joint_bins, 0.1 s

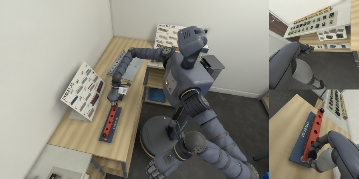R joints 66 45 -81 107 73 -49 -1, 496 -77 87, 0 2 -100, 46 89 2, 19, tips 15 28 124, 24 61 126, 6 63 125, -10 43 56, -22 42 51. L joints 126 111 -90 136 -98 94 -144, 327 442 316, 0 0 -100, -97 -26 0, 96, tips 15 12 123, 21 -106 124, 4 -106 125, -13 -107 122, -28 -104 102. Torso joints 698. Base. Camera 475 560 990, -13 -64 -76, -98 17 2

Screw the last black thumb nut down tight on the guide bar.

127 128 128 131 120 128 140 11 128 128 128 128 128 128 128 128 128 128 128 128 128 128 128 128 128 128 128 128 128 128 255 128 128 128 128 128 128 128 128 128 128 128 128 128 128 128 128 128 128 128
